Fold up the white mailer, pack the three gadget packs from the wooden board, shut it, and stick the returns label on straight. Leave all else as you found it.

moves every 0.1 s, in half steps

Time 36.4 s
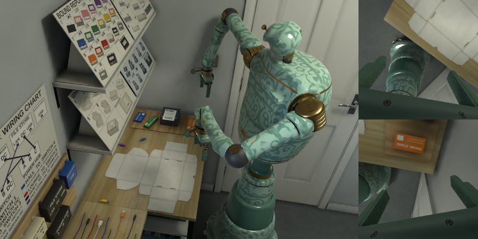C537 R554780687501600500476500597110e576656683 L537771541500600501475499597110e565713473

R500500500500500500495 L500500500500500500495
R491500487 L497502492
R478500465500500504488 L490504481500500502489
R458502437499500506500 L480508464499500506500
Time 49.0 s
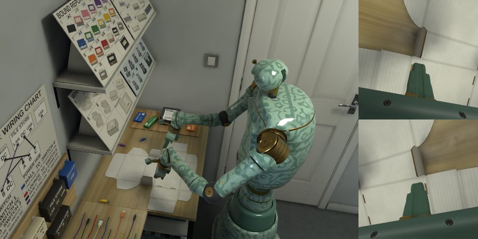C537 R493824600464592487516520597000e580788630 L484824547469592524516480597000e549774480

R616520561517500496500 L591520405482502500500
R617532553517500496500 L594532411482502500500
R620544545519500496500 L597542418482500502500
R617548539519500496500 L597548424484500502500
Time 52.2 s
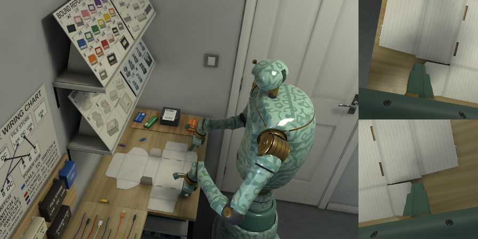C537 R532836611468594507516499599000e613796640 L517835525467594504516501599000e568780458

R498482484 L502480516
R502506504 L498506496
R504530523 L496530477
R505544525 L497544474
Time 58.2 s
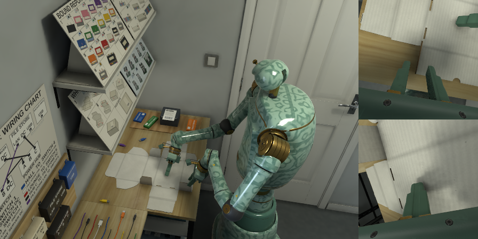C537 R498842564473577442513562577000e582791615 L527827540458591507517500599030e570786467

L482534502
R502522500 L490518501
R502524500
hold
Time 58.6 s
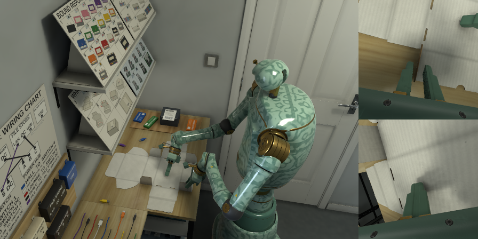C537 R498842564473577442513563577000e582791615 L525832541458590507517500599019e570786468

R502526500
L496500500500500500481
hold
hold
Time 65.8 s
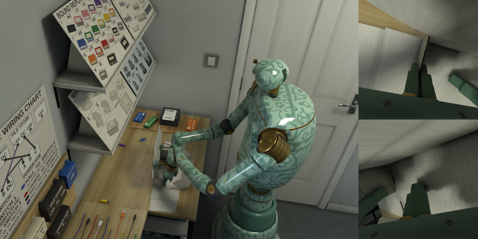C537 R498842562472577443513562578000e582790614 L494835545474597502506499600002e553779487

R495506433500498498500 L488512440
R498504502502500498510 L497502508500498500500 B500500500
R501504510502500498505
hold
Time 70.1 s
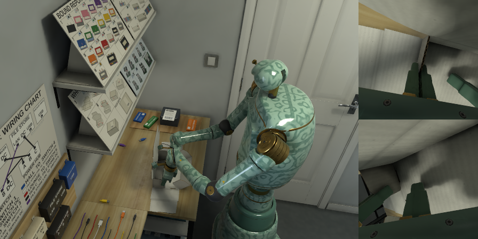C537 R497840560472576442513563577000e581790613 L493835545474597502506499600002e553780486

R502500500500500500500
hold
R500500500
hold
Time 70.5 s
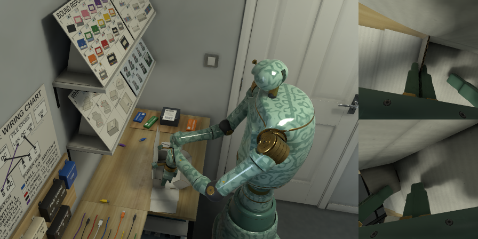C537 R497840560472576442513563576000e581790613 L493835545474597502506499600002e553780486

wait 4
R500500498
hold
hold
hold
R502502500
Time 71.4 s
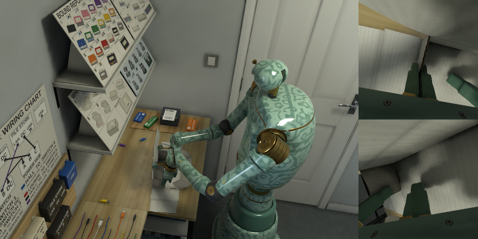C537 R497840559472576442513563576000e581790613 L493835545474597502506499600002e553780486

R502506500
R500508498 L500502498
R500508496500502500500 L501502494
R501508494 L501502492500502500500
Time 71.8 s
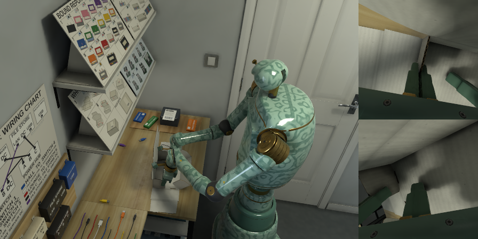C537 R497842559472576442513563576000e581790612 L494835544474596502506499600002e553780486

R503506490 L501502490
R501506488 L499502488
R501506486500502500500 L499502488500502500500
R502506484 L499502488
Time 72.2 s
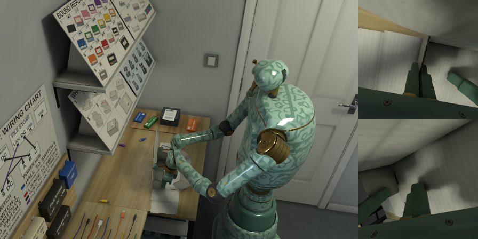C537 R497842558471576442514563576000e581790611 L494835542474597503508499600002e553780484

R504504484500502500500 L499502488
R502504484500502498500 L499502488500502500500
R502506484500502498500 L497502488
R502506484500502500500 L497502488
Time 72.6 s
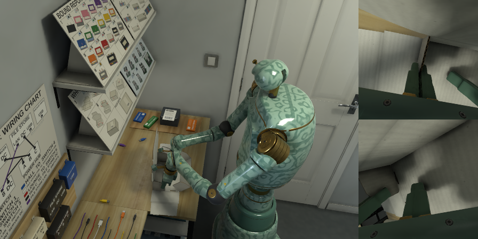C537 R497842555471576442515563576000e581790610 L493835540475597503509499600002e554779482

R504506484500502500500 L499502488500502502500
R504506484 L499502486
R502504482500502498500 L498500486500502500500
R502506484 L497500488
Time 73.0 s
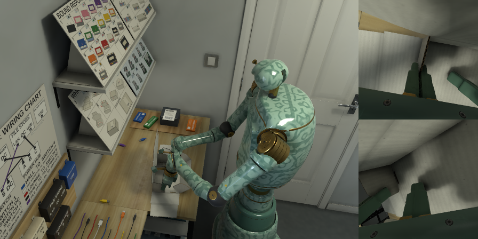C537 R497842552470576443516563576000e582790608 L493835537474597504510499599002e554779479

R502506484500502500500 L497500490500502500500
hold
hold
L500500500
hold
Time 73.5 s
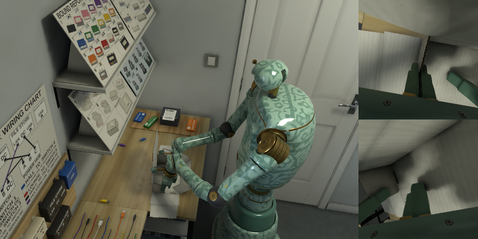C537 R497842551469576443517563576000e582790607 L493835536474597504511499599002e554779478

hold
L500502502500496500500
L500502504500492500500
R500496502500498500500 L500504504500490500500
R501484508500494498500 L500508504500488500500
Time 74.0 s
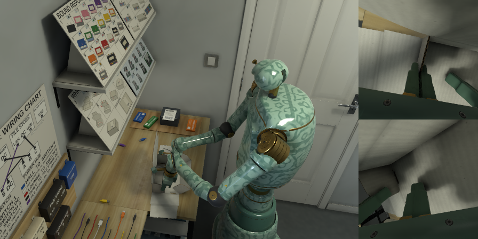C537 R497842551469576443517563576000e582790607 L493835536474597503507499600002e555780479

R498456522502486498500 L500514504
R495430532504480500500 L500518502500496500500
R491412529508482505500 L500520500
R486402521509490507500
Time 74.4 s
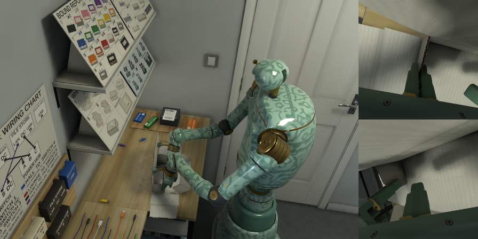C537 R497829556475578442507561579000e579789612 L493836537473596502502499600002e555780480

R477390508513500511500 L500520498
R474388499516508516500
R464400494516512516500
R454420495513510513500
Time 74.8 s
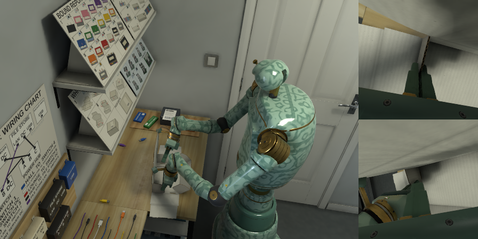C537 R492807557464580452504553585000e574785612 L493836537473596502502499600002e555780480

R440450498507506509500
R431480503
R431500505 L500520500
R439508506
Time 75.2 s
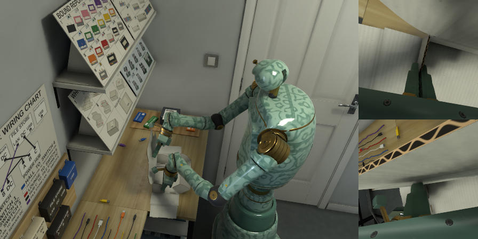C537 R479801557460580456505550586000e564777609 L493836537473596502502499600002e555780480

R472506503
R508500501
R546498501504496500500
R570502505510490499533
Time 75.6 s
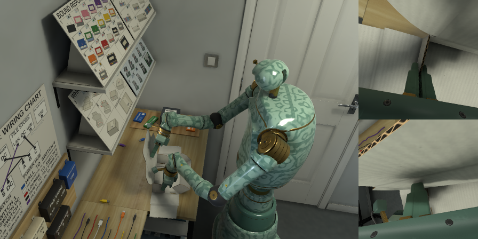C537 R480801557461581456503549587000e565777609 L493836537473596502502499600002e555780480

R576516520524474499500
R574532538540458498540
R569544552551446497532
R566548557557440498540
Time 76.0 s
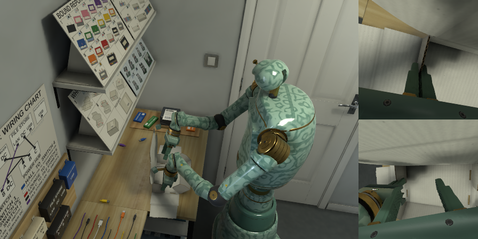C537 R496806565470590469479526594065e570783615 L493836537473596502502499600002e555780480

R564546559557436498526
R562542559554434500517
R561534555548430501500
R561526549542426504503
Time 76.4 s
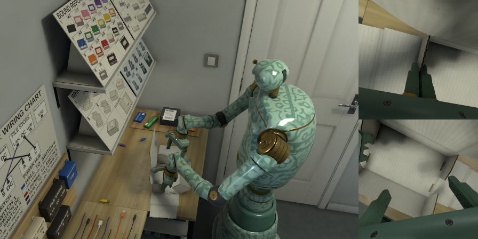C537 R507813575477597490442494581103e574785624 L493836537473596502502499600002e555780480

R560518543536424506500
R558516540531422507504
R554516536529422509500
R551520532525428509500
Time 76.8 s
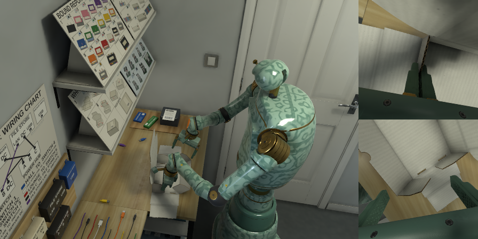C537 R519816584472596501410474536110e581786638 L493836537473596502502499600002e555780480

R536528520517452508500
R515534510507478507500
R504526502
hold
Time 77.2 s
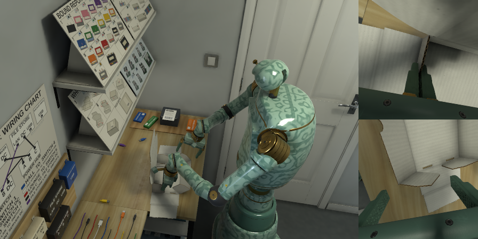C537 R526822588466594501406466505110e586786645 L493836537473596502502499600002e555780480

hold
hold
hold
R498502500502500500500
R496502500
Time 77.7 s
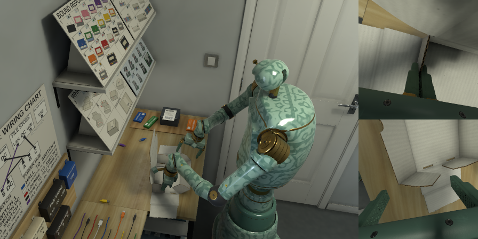C537 R526823588466594502406466505110e586786645 L493836537473596502502499600002e555780480

R494502499
hold
hold
hold
R492514501 L500522500
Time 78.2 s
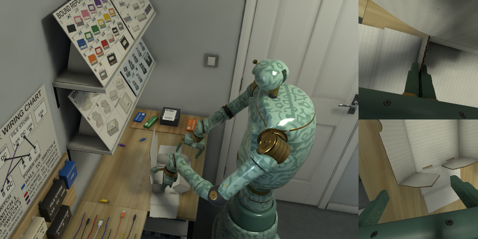C537 R525823588466594502406465505110e586786645 L493836537473596502502499600002e555780480

R486528501 L500524500
R478544500498500500500
R470550499
R464534500
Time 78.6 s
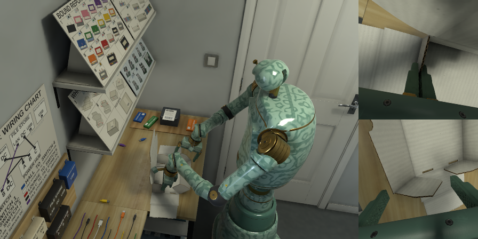C537 R521831588466594502406466505110e585786643 L493836537473596502502499600002e555780481

R460508502
R455490503500500498500
R453484505498500496500
R455484503499500492500
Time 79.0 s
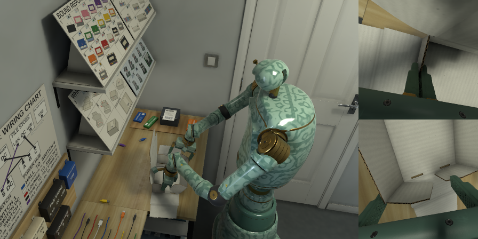C537 R513830588467595501406467505110e580784641 L493836537473596502502499600002e555780481

R459488504499500488500
R464494502500500484500
R468498503498500482500
R476504499498502482500
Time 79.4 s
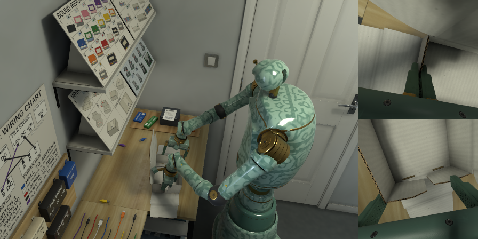C537 R507829589477597501403476505110e572780636 L493836537473596502501499600002e555780481

R486508499498502484500 L502524498
R492512497498500486500
R494514497498500486496
R496518498499500488500
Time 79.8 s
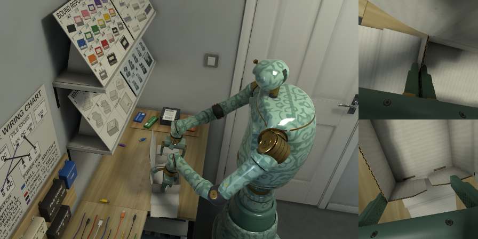C537 R505829589488599500401488505109e568778633 L493836537473596501501499600002e555780481

R498520498499500490491
R502522498
R506522497
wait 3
L502520496
L502518496498504496500
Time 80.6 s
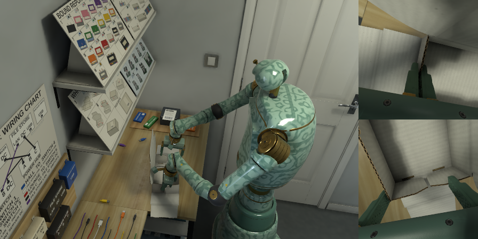C537 R504829589488599501401488506102e568777633 L493836537473596502501499600002e555780481

L502512496498506496500
R508522497 L502508496498506496511
L502506496
L500498496500504498511
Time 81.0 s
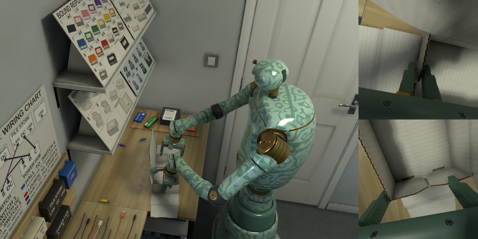C537 R504829589488599501401488506102e568778633 L494837537474596501503499600013e555780481

L498478498
L500460500
L502440500498498500500
L503430490498496500491
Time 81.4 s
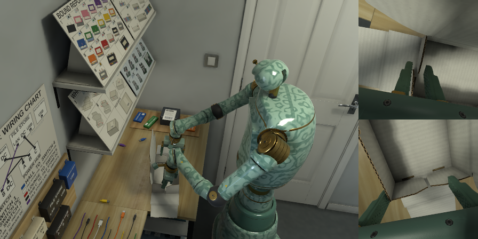C537 R504829589488599501401488506102e568777633 L494826536473596501503500600019e554779479

L506444458
L512472423498500498487
L515498397
L514514387500500498500
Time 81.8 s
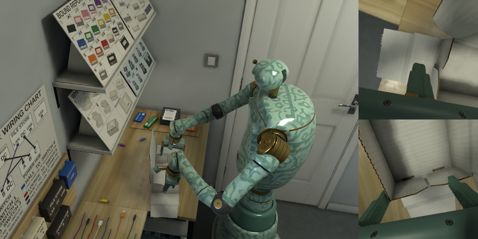C537 R504829589488599501401488506102e568777633 L497821520474596501502500600000e557777467

L508532386
L502548392
L494558403
L492564421
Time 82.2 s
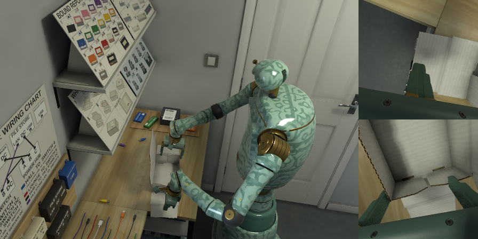C537 R504829589488599501401488506102e568777633 L497831498474597501502500600000e566775452

L495566449
L499564476
L499552494
L500538502
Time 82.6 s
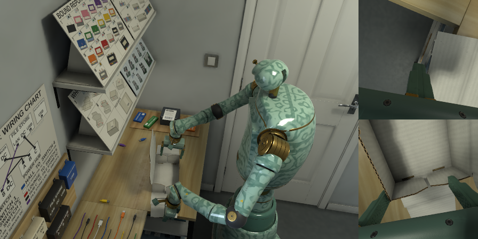C537 R504829589488599501401488506102e568777633 L497843494474597501502500600000e569777451

L500518502
L498506500
hold
hold
L498506502
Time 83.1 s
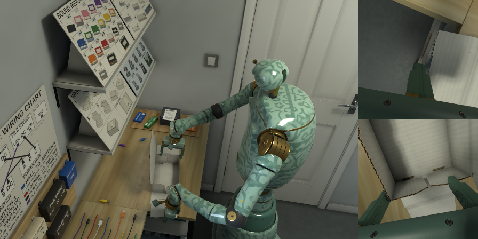C537 R504829589488599501401488506102e568777633 L497845494474597501502500600000e570777452

L498512504
L497514510
L497508512
L497492514502498500500
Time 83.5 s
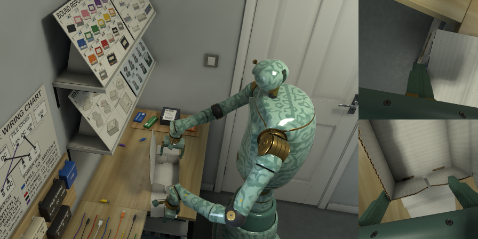C537 R504829589488599501401488505102e568777633 L497847495474597501502500600000e569778454

L499472514504498498500
L498454516512500499500
L499440524522500498500
L500430536532500499500e501474468
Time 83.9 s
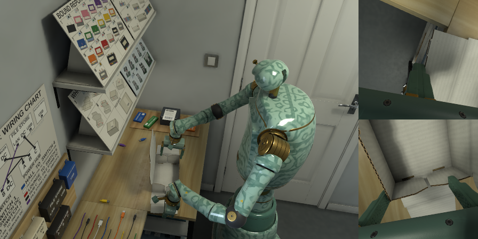C537 R504829589488599501401488506103e568777633 L497838498474596508501492600000e569776451

L499424546540500498500
L498426558544500499500
L499430568544500499500
R506522497499500490507 L500438576540500498500
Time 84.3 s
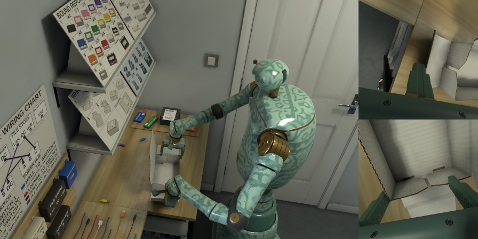C537 R504829589488599501401488506103e568777633 L497822509475590535501464593000e569772447

L500450574532500499500
L500476556520500500500
L498500534510500499531
L498518518
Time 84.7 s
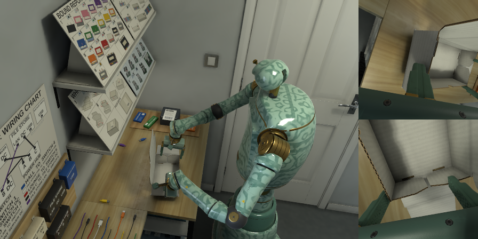C537 R504829589488599501401488506102e568777633 L497816520475583549501450586006e568774449

L499526510502500500540
L499530510502500500534
L498534516502500500540
L499538530506500499528
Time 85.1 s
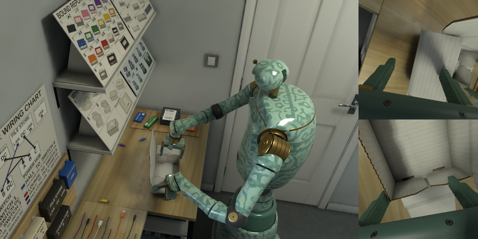C537 R504829589488599501401488506102e568777633 L497821523475582551501448585086e569776452

L500538542510500499500
L501526550508500499500
L501510550504500500487
L499500550498500500500
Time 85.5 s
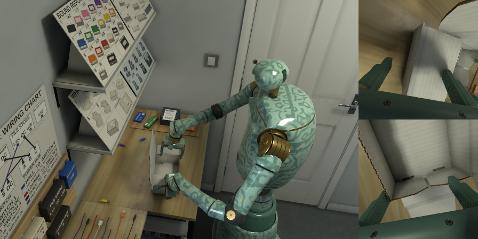C537 R504829589488599501401488506102e568777632 L497826532475579555501443582080e569781458

L499496546492500499485
L500496542484500500500
L498500534478500502490
L497508524470500503500
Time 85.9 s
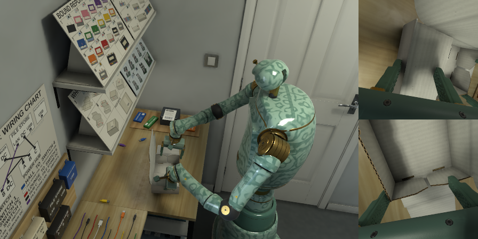C537 R504829589488599501401488506103e568777633 L497826540474585546501452588057e564782465

R508522499497500490500 L498514520465500504495
L497520512463498508500
R508522499 L497530506461498508492
L496536502461498512500
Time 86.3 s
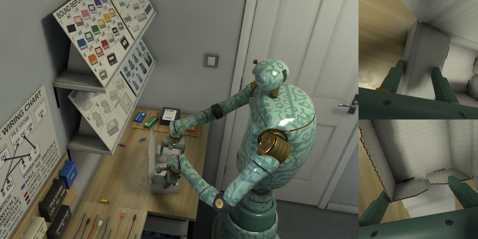C537 R504829589488599501401488505103e568777632 L497828541470593521501478598048e559781473

L494538501466498515493
L494540495472500517500
L496542496480500516490
L496540496491500513500
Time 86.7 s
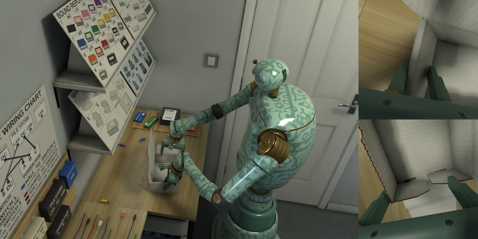C537 R504829589488599500401488505101e568777633 L496835540459591501501499600033e559784480

R496500502500500500510 L498488502505500494497
hold
R498502502500500498494
hold
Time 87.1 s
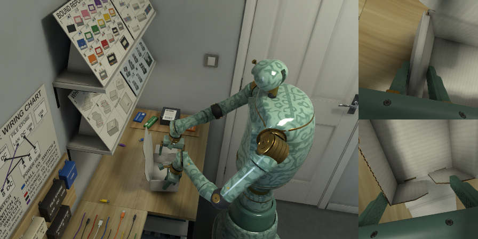C537 R503828589486599500401486505108e568777633 L495834541461592503502497600031e559783479

hold
R502502498498502498497 L498508500500500502500
L494516501497502506500
R502502500500500498500 L492524501495502510500
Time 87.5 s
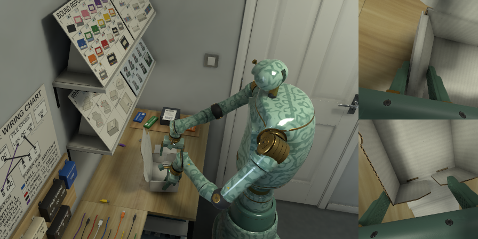C537 R503829589487599500401487506100e568777633 L495835541460592503501497600031e559784480

L492526499495500510500
R502502500 L494520497497500506500
L497512492500500504496
L499506488
